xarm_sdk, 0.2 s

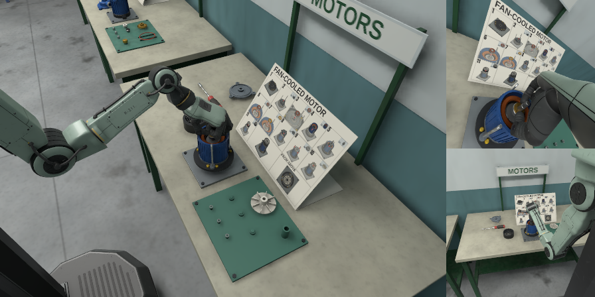R 641 28 130, 3 0 -100, 85 -53 3, 11, tips 22 35 128, 23 76 131, 8 54 76, -13 51 67. Base. Camera 343 -642 835, 31 62 -72, 89 -45 0
arm.set_servo_cartesian([641.2, 28.1, 129.7, 178.5, -0.9, 57.9])
arm.set_gripper_position(79)
arm.move_thumb(22.3, 35.1, 128.5)
arm.move_index(23.4, 76.1, 130.8)
arm.move_middle(8.1, 53.8, 76.3)
arm.move_ring(-13.3, 51.4, 67.3)
base.move(0.0, 0.0, 0.0)

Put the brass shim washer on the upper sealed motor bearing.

arm.set_servo_cartesian([641.1, 28.1, 128.8, 178.5, -0.9, 58.0])
arm.set_gripper_position(0)
arm.move_thumb(22.3, 37.1, 127.5)
arm.move_index(23.4, 74.1, 129.7)
arm.move_middle(8.2, 53.8, 76.2)
arm.move_ring(-13.3, 50.6, 67.9)
